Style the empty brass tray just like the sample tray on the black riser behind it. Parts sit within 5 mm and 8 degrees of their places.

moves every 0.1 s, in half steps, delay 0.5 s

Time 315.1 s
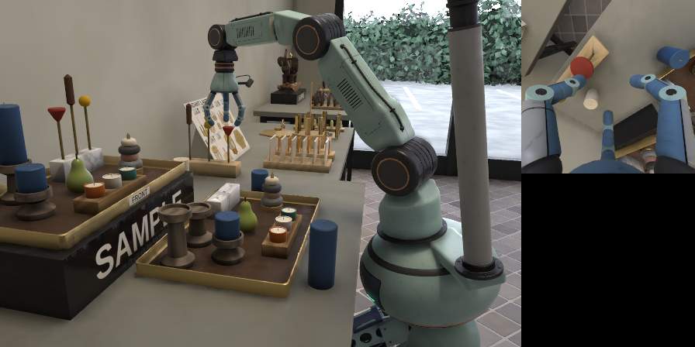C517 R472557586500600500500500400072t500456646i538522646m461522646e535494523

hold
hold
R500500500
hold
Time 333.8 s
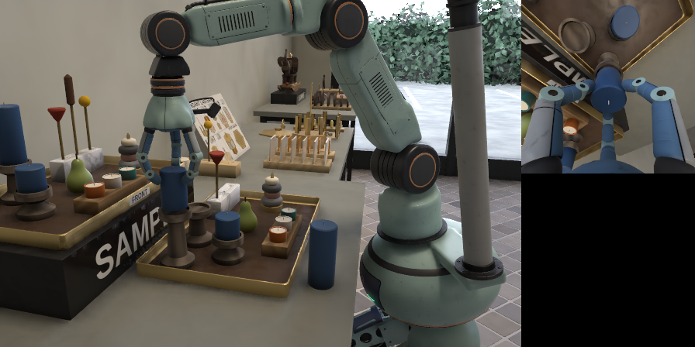C517 R458559440500600500502500400044t500470646i526515646m474515646e536489476

hold
hold
Rt500506498i492495497m509495497
Rt500499500i499500500m501500500
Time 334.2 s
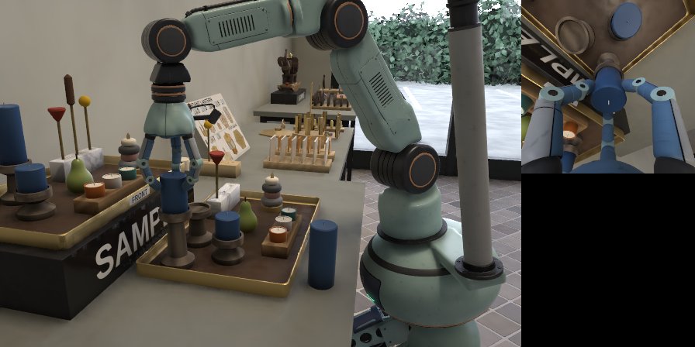C517 R458561440500600500502500400044t500471646i526515646m474515646e536489476

Rt500498500i502501500m498501500
Rt500496500i503502500m497502500
Rt500495500i505503500m495503500
Rt500495500m495503500
Rm497502500
hold
Rt500500501
hold
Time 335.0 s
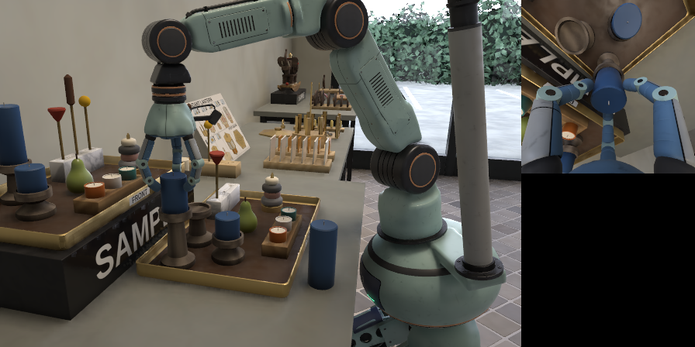C517 R458561440500600500502500400050t500467646i529517646m471516647e536489476

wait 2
R500476500
R499450506
R501440533502500501500
R499446565
R501464592501500503500
R499488605503500503500
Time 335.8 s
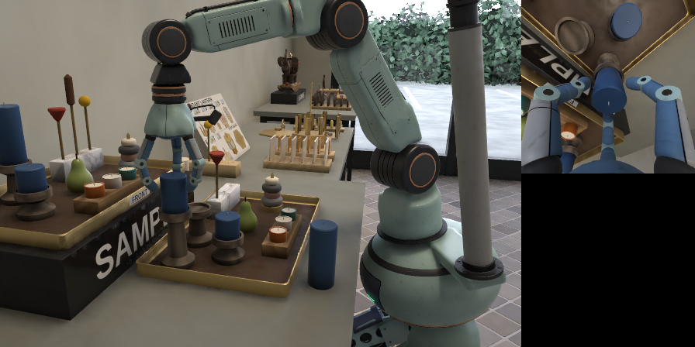C517 R458561440500600500502500400059t500463647i533519646m468519647e536489476

R499498611503500503500
R500502614505498504500
R502502615504500506500
R501502612505500504500
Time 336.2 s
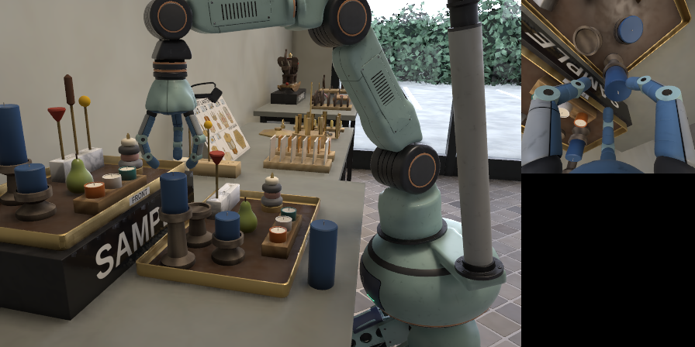C517 R458550447499600501502501400059t500463647i533519646m468519647e539487479

R499500611505500504500
R499502611505500504500
R500502614505500504500
R500502614504500506500
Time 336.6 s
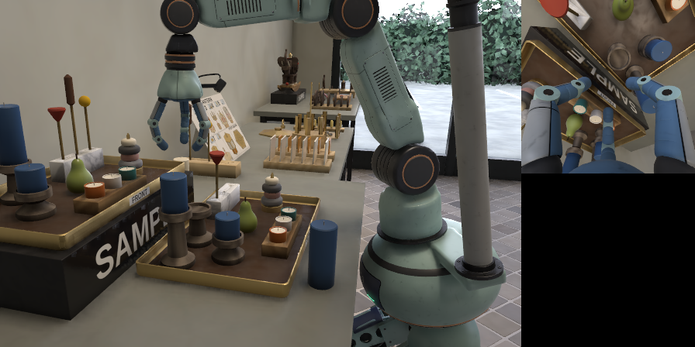C517 R458549471497600502503502400059t500463647i533519646m468519647e545483486

R500502614504500506500
R501502612507500505500
R501502612505500504500
R500502614504500506500
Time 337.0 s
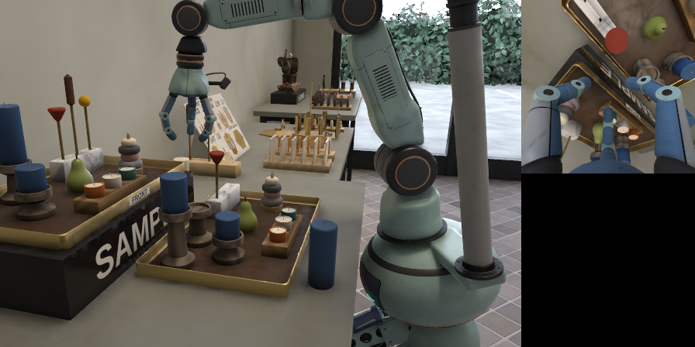C517 R458549496493600504502504400059t500463647i533519646m468519647e549481491

R500502614504500506500
R499502611505500504500
R498500613507500505500
R501502612507500505500
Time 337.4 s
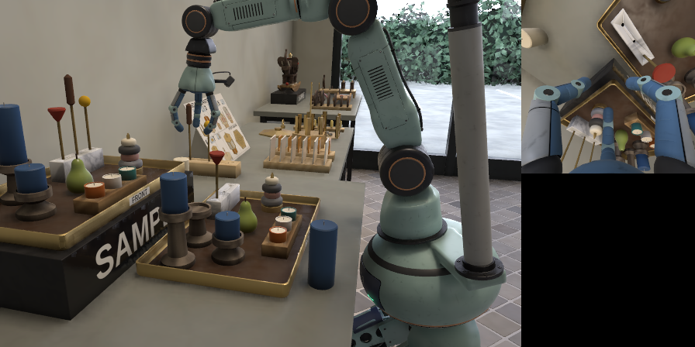C517 R457549520489599506502507400059t500463647i533519646m468519647e548481495

R501502612505500504500
R499502611502502505500
R499502611502502505500
R501502612505500504500
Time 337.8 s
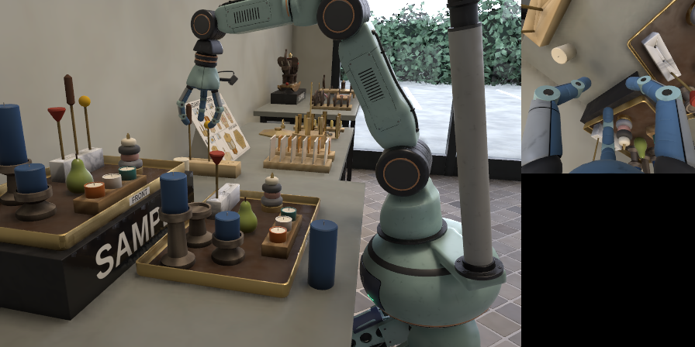C517 R457550545485599508502508400059t500463647i533519646m468519647e544484502

R501502612505500504500
R500502603503500503500
R500502583503500503500
R499502556
